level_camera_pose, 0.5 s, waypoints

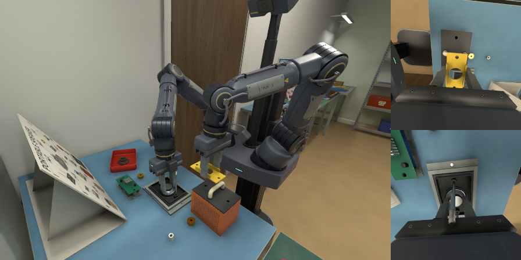R -76 459 534, 7 99 -7, 71 0 71, 31. L 64 328 460, -1 100 0, -71 0 -71, 46. Base. Camera 499, 2 40 92, 100 -6 0
R481615383507599493571500571031 L516582365499600500429500429046 B500500500

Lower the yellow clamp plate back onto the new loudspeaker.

R481615383507599493571500571043 L516582365500600500429500429042
